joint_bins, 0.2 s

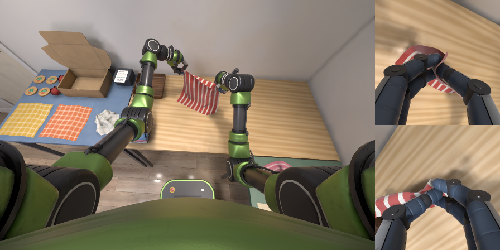R joints -2 12 116 21 -75 134, 633 -183 223, 42 -10 -90, -67 -70 -23, 0, tips 0 -1 143, 12 3 146, -12 -1 144. L joints -5 43 63 57 -79 101, 770 29 223, 26 -34 -91, 9 -93 37, 0, tips 0 2 145, 12 -3 146, -12 -4 147. Torso joints 643. Base. Head 0 63. Camera 98 0 829, 45 0 -89, 0 -100 0

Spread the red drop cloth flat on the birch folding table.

128 128 128 128 128 128 0 128 128 128 128 128 128 128 128 128 128 128 128 128 128 128 0 128 128 128 128 128 128 128 128 128 128 128 128 128 128 128
